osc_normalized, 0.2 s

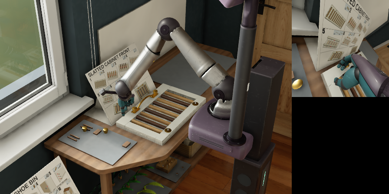R 591 14 93, -1 -1 -100, 55 -83 0, 32, tips 15 23 125, 24 70 125, 6 70 125, -10 40 66, -22 39 59. Base. Camera -540 1453 1382, 47 -69 -55, -83 -56 -1

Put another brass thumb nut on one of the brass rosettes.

[0.005, 0.187, 0.000, 0.006, -0.007, 0.222, 0.34, 0.000, 0.000, 0.000, 0.000, 0.000, 0.000, 0.000, 0.000, 0.000, 0.000, 0.000, 0.000, 0.000, 0.000, 0.000, 0.000, 0.000, 0.000]
